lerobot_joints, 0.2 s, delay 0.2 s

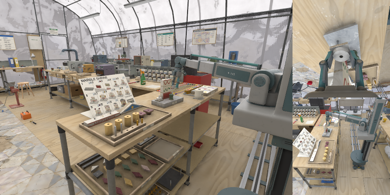R joints 17 96 121 122 11 -96 -86, 733 -167 1005, 7 18 -98, -94 34 0, 48. Torso joints 661. Base. Camera -16 1086 1294, 64 -72 -27, -75 -66 0
{"j1.pos": 17.4, "j2.pos": 96.4, "j3.pos": 121.4, "j4.pos": 122.3, "j5.pos": 11.3, "j6.pos": -95.8, "j7.pos": -86.3, "grip.pos": 50, "t1.pos": 660.6, "forward.pos": 0.0, "left.pos": 0.0, "turn_left.pos": 0.0}

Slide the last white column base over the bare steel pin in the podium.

{"j1.pos": 16.6, "j2.pos": 94.4, "j3.pos": 128.1, "j4.pos": 129.1, "j5.pos": 11.3, "j6.pos": -93.7, "j7.pos": -86.1, "grip.pos": 40, "t1.pos": 660.7, "forward.pos": 0.0, "left.pos": 0.0, "turn_left.pos": 0.0}
